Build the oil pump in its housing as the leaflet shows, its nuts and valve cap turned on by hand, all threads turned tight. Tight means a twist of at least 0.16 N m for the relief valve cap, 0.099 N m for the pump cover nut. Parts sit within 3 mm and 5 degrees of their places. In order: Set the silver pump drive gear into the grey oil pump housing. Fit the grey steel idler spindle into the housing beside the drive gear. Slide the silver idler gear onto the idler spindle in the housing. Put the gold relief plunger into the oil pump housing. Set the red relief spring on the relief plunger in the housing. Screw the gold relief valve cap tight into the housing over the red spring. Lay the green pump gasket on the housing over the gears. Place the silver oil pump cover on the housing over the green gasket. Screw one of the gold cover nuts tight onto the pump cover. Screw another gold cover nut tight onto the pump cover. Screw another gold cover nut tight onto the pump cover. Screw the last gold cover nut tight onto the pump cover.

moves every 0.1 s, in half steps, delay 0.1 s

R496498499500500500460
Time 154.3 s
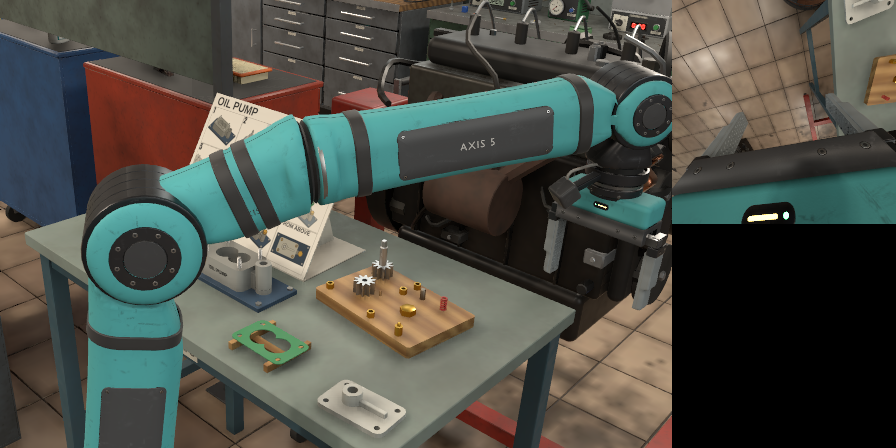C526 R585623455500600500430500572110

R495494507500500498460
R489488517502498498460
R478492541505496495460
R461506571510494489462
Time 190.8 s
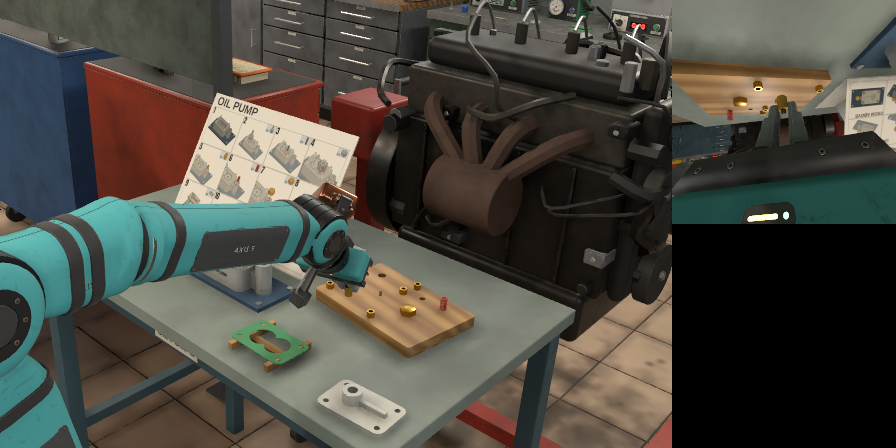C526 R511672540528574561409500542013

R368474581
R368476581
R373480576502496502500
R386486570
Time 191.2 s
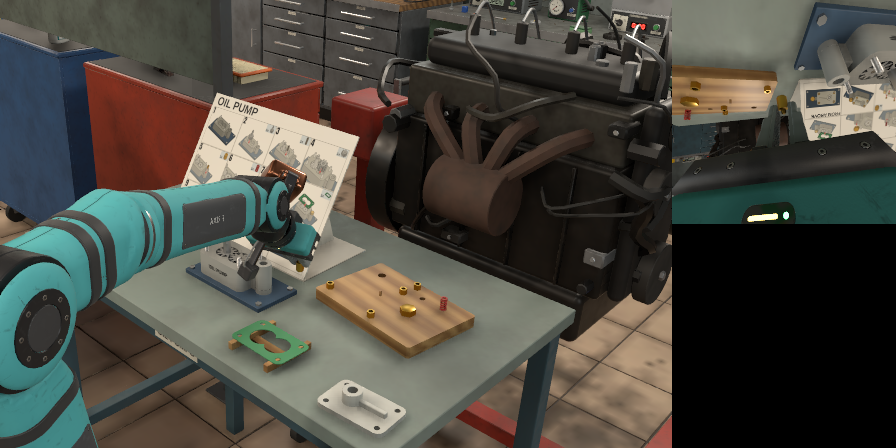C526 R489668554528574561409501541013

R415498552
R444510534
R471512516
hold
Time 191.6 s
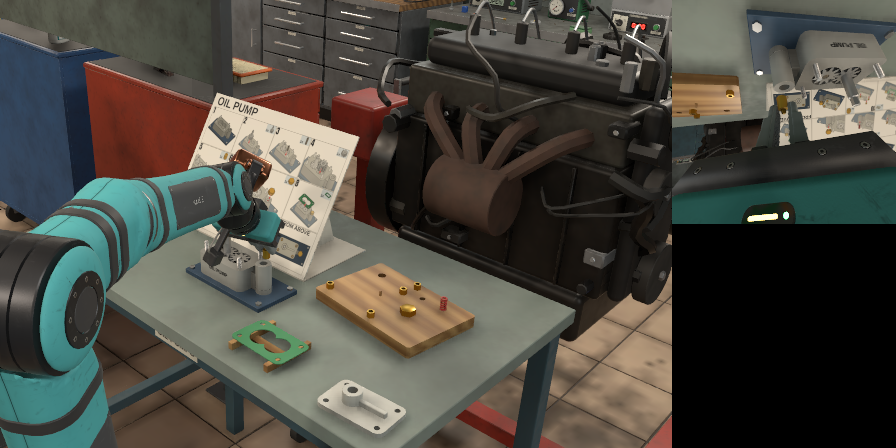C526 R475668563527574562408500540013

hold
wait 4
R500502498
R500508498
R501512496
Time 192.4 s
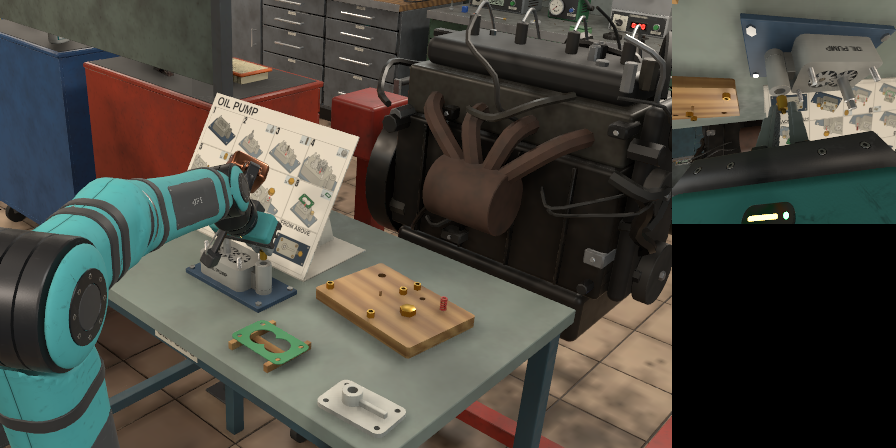C526 R474669563526574562408499540013

R499514496
R498514498
R498512498
R500508500
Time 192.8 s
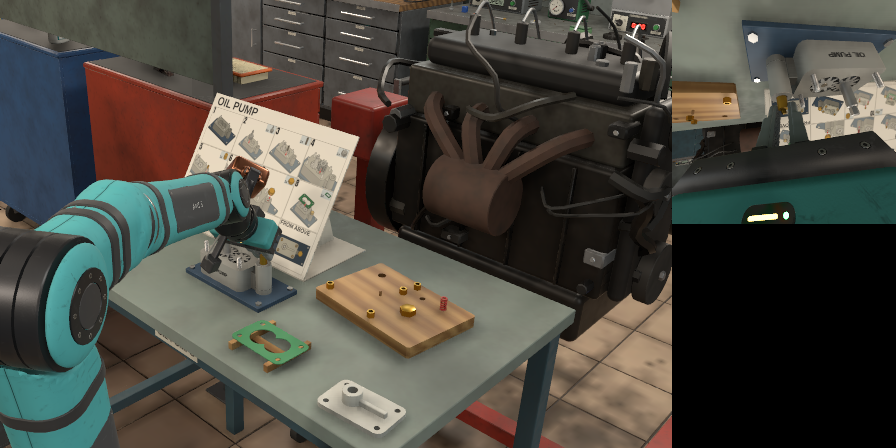C526 R474672563526574562408499540013

hold
hold
hold
R498498498500500500510
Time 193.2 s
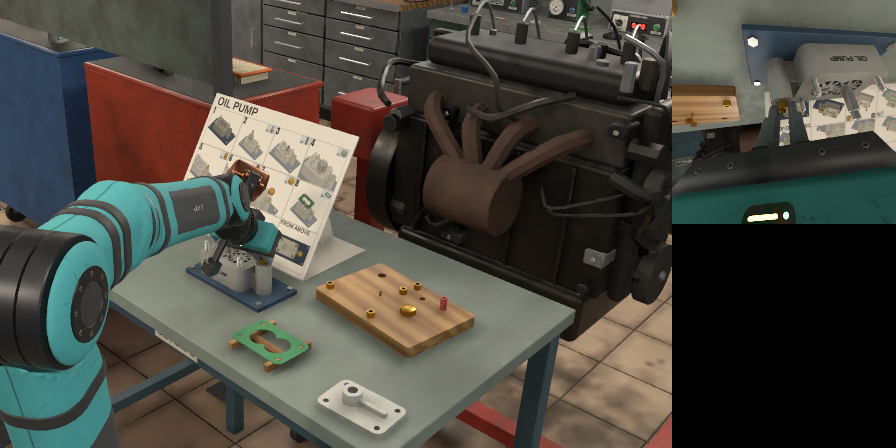C526 R475673563526574562408499540013

R498498498500500500509
hold
hold
R500494498
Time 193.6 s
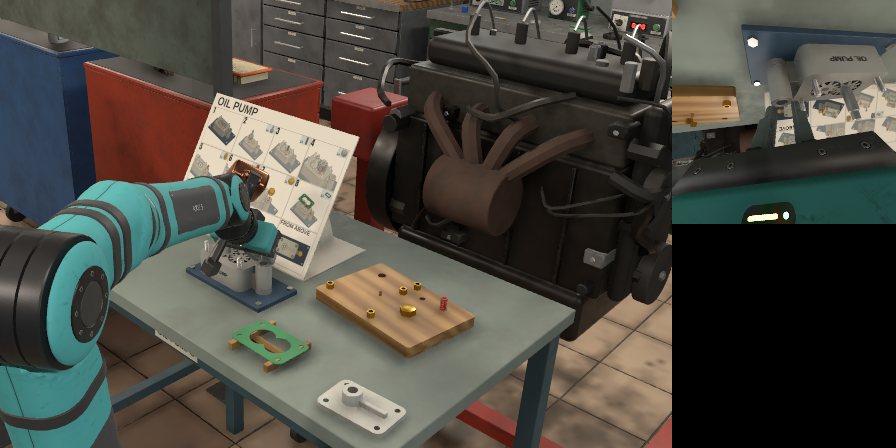C526 R474673563526574562408499540022

R500484498
R503470496
R519464493
R544466489
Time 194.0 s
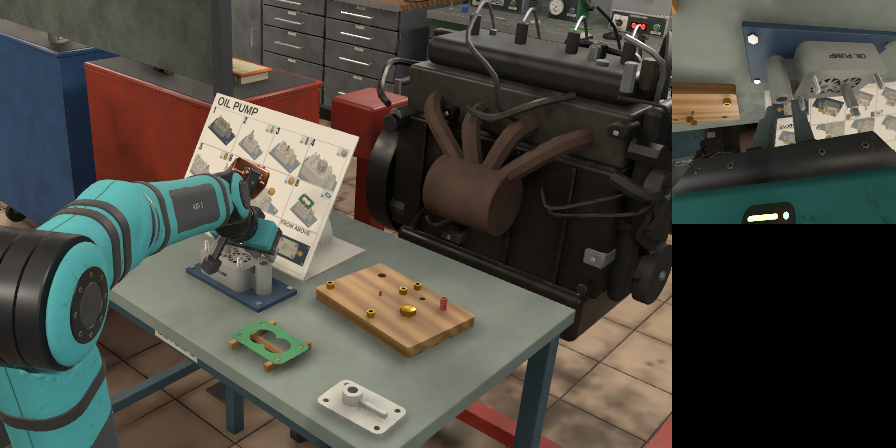C526 R475671563526574562408499540022

R584480480500502498500
R615494473500502498507
R636504468
R647510466
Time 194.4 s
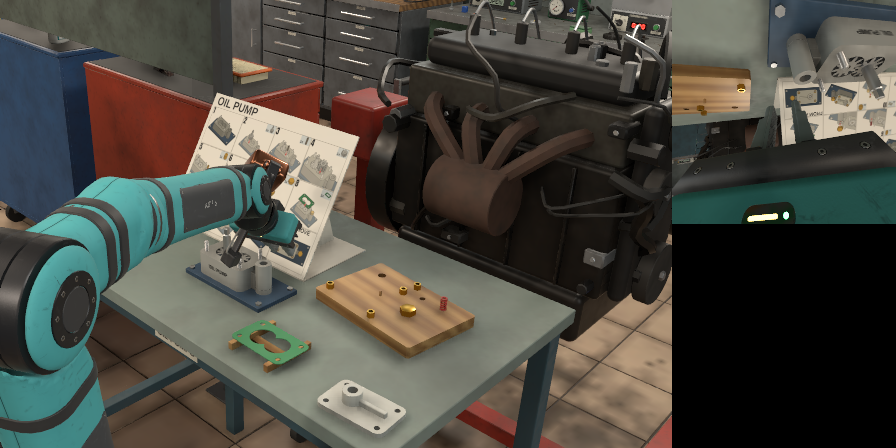C526 R486668561527574562408500540025

R651512464502504498500
R653512463
R651512462
R653512465
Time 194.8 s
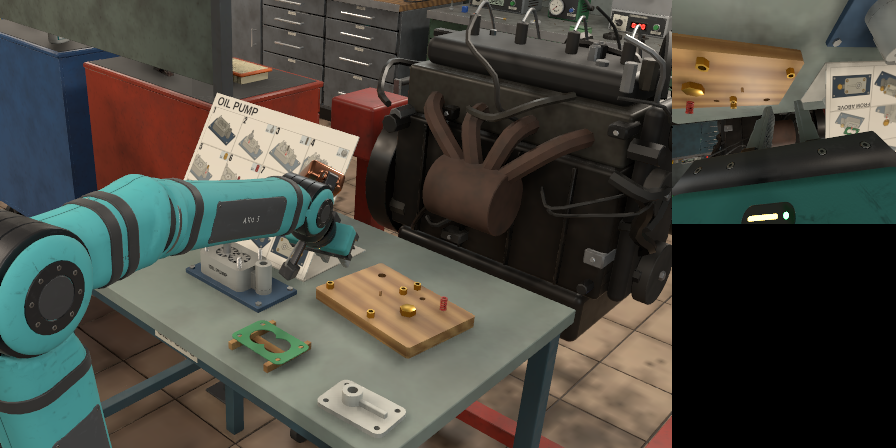C526 R511670555527573562409499541029

R653514465500502498500
R651514464500504498500
R643516465
R628520469
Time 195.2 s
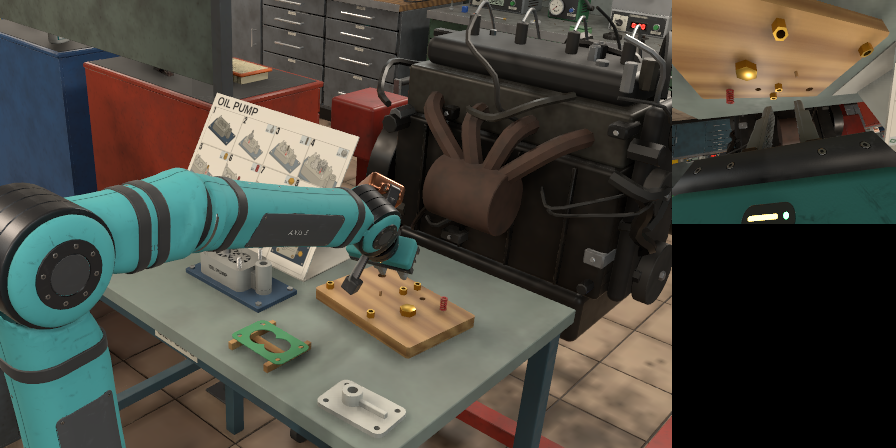C526 R537672550528573563409499541029

R597524476500502498500
R561526483
R530518490
R511508496
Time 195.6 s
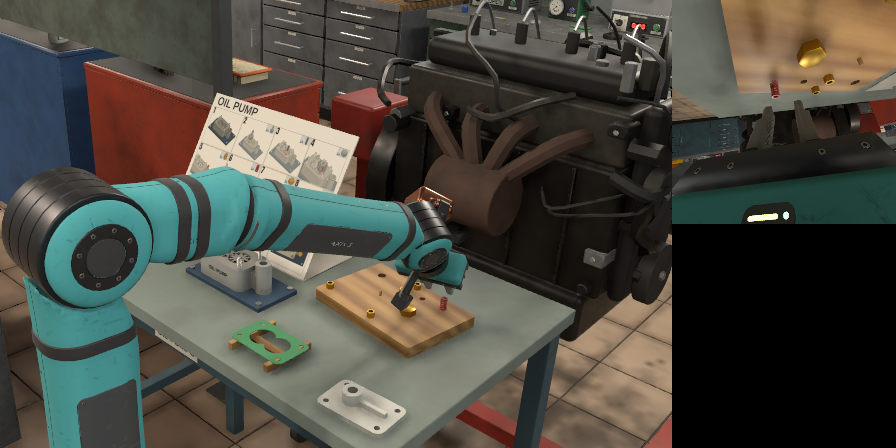C526 R555676546528573562409499542029

hold
hold
hold
hold
hold
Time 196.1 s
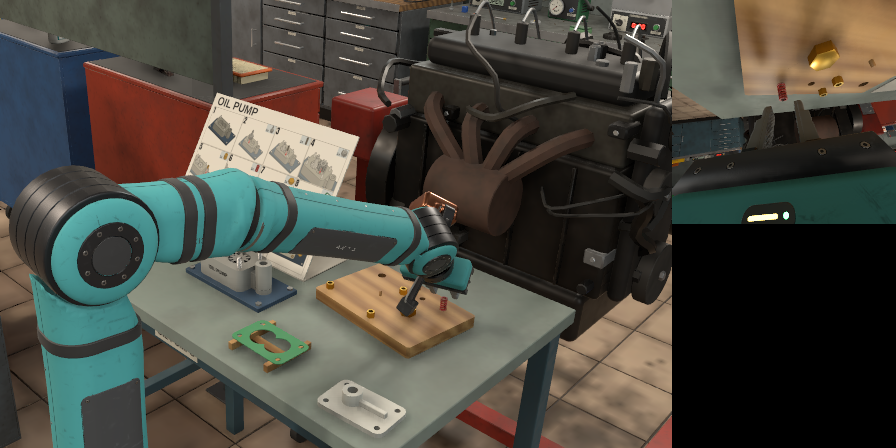C526 R556678545529573562409500543029

R498498500
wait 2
R498506502
R499514506
R501522508
R503524509
R501516504
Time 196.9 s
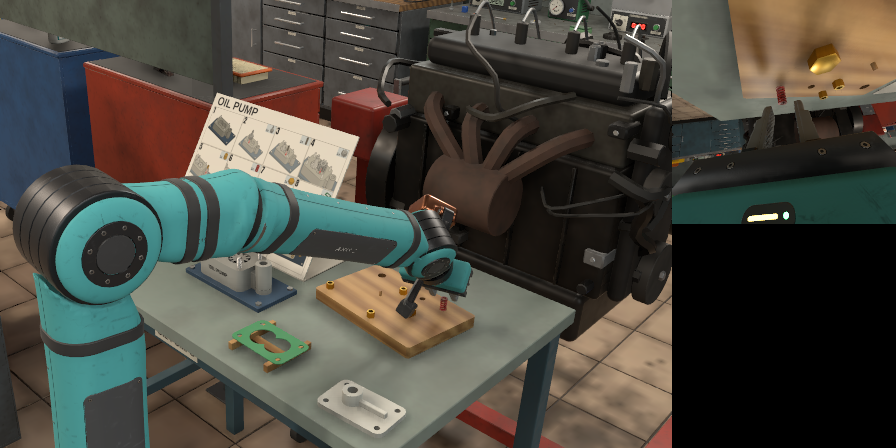C526 R556680546529573562410500543029

hold
hold
R498498500500500500471
R498498500
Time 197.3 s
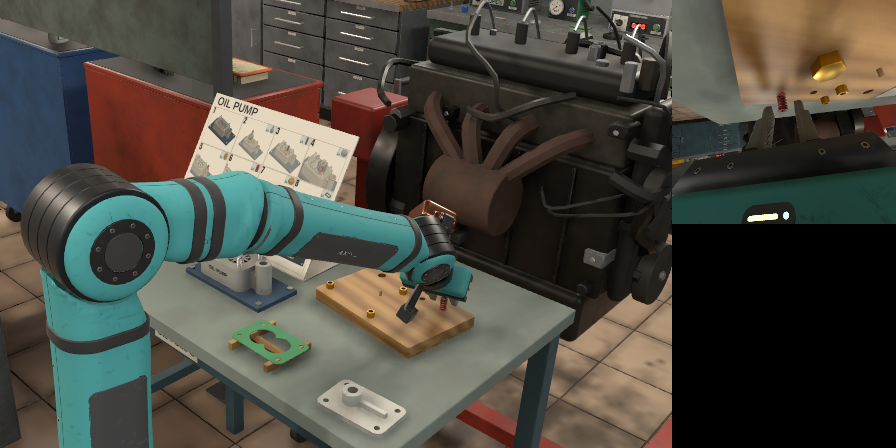C526 R557682547529573562409500543029

hold
hold
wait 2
R498484498
R494470499
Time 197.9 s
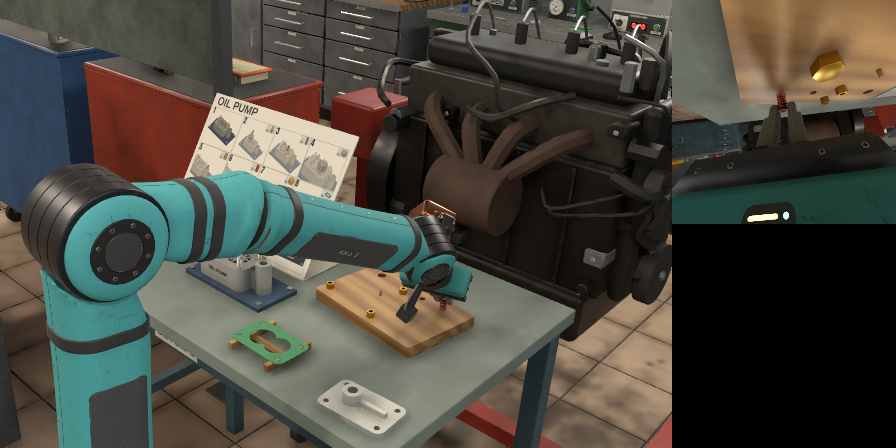C526 R557682547529573562409500542012

R473458504
R446456510
R408460518
R379468524500498500500
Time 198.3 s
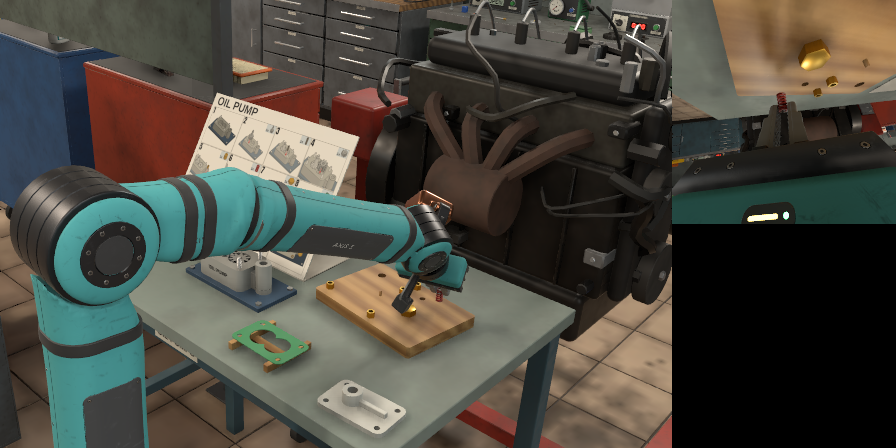C526 R553677548529573562410500543012

R358474527
R350478528502496500500
R350478530
R348478529
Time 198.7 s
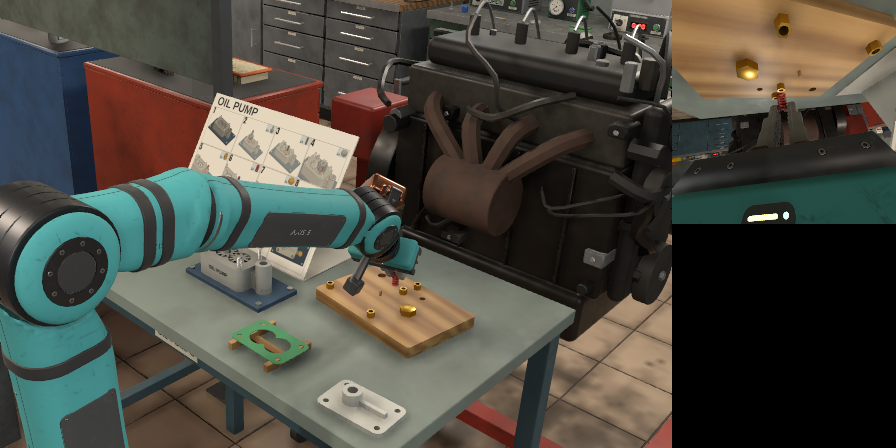C526 R532672552529573562409500542012

R350476530500496502500
R348478529
R348478527
R350480528
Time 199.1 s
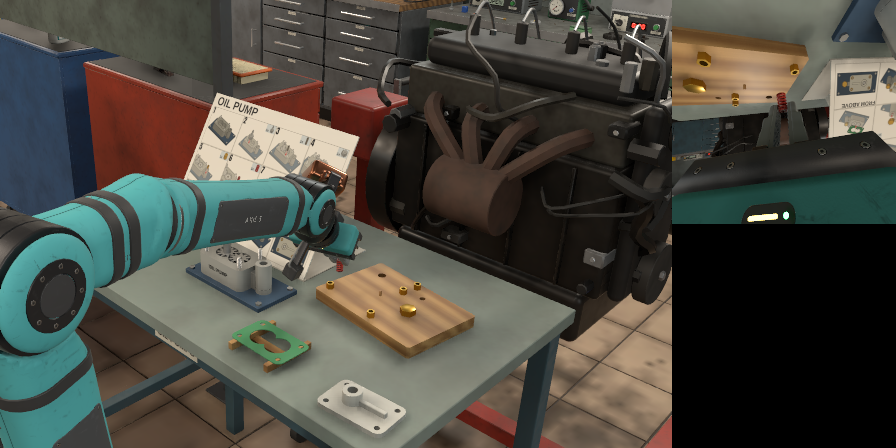C526 R506669557528573563409500541012

R358482527502498502500
R371490525
R402502519
R435512512
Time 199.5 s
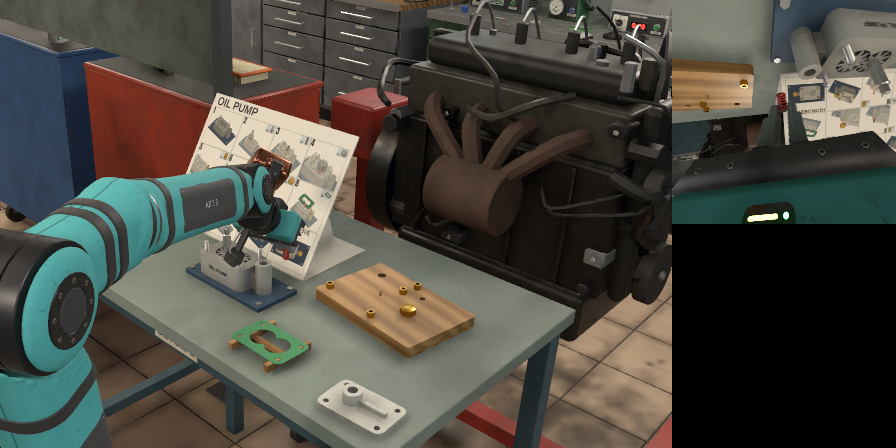C526 R482666562528573563409500541012

R469512505500498500500
R488508502500498500500
hold
hold
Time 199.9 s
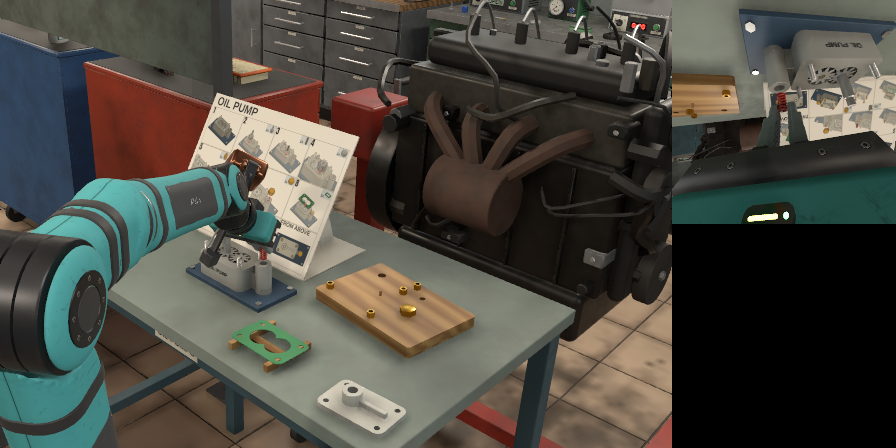C526 R474668563527572563408500540012

R498498498
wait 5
R500502498
R503508496
R503514496
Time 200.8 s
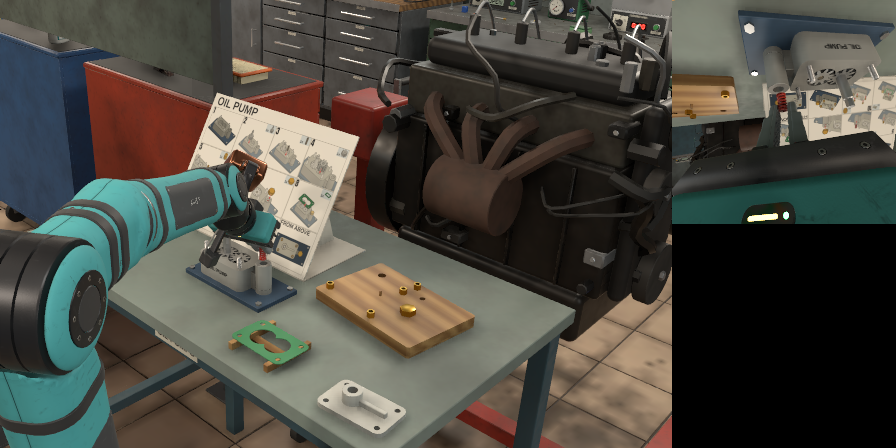C526 R474668563527573563408500539012

R501518496
R498518498
R498518498
hold
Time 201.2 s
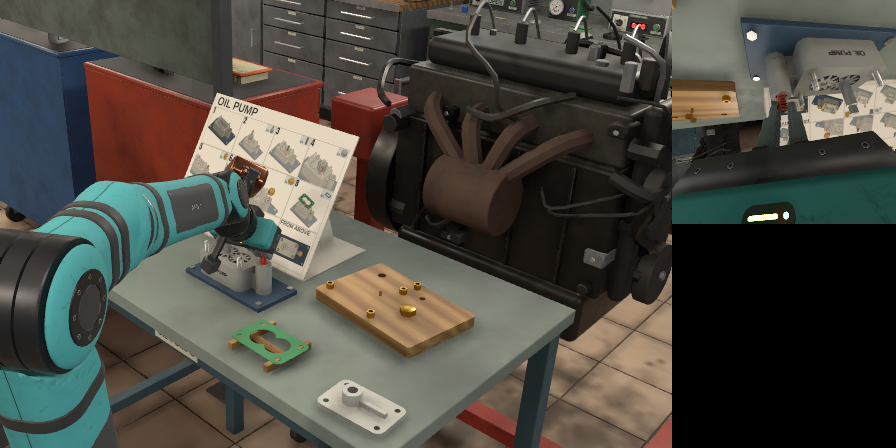C526 R474672563527573563408500539012

R500506498
hold
hold
hold
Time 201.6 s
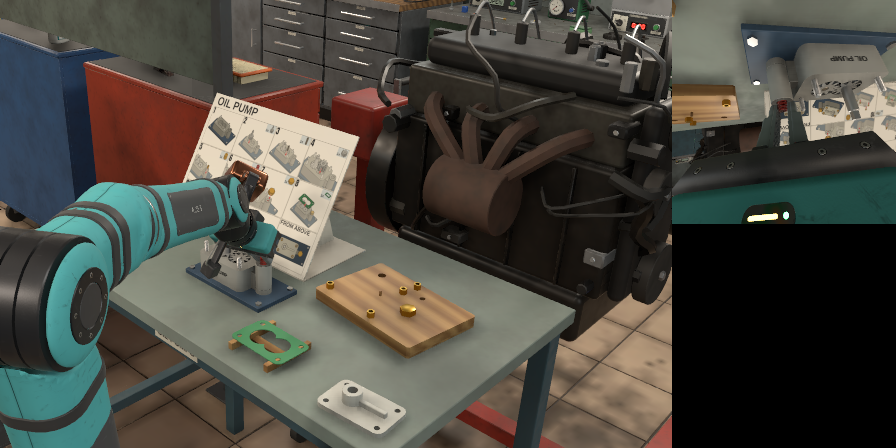C526 R474673563527573563408500539012

R498498498500500500510
R498498498500500500509
hold
hold
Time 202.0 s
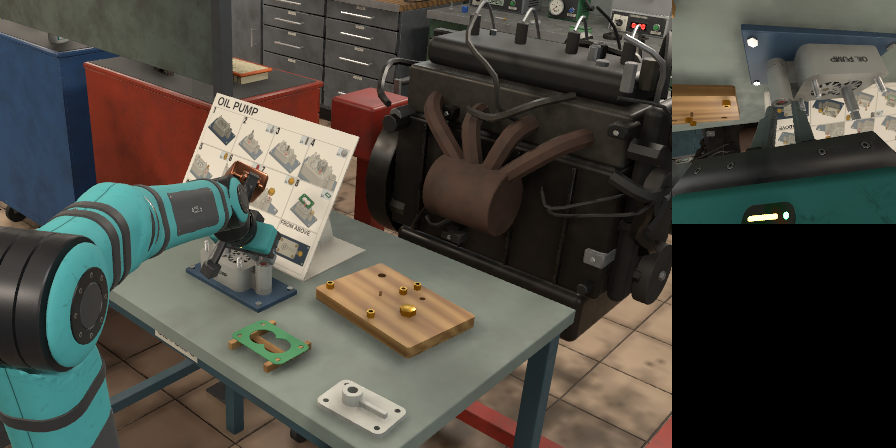C526 R474673563527573563408500539021

R500494498
R500482498
R502470498
R519466493494496501500
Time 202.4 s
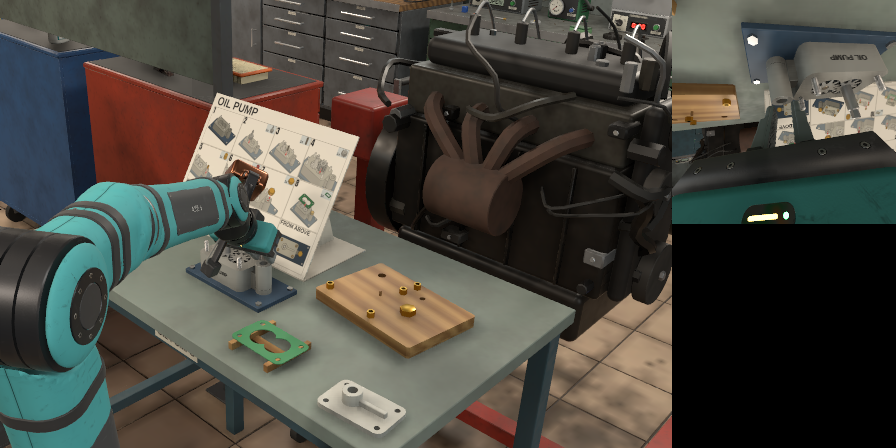C526 R475672563527573563408500539021

R541470484487490504500
R575486473476482509500
R601502463468474511521
R622514456462468512500
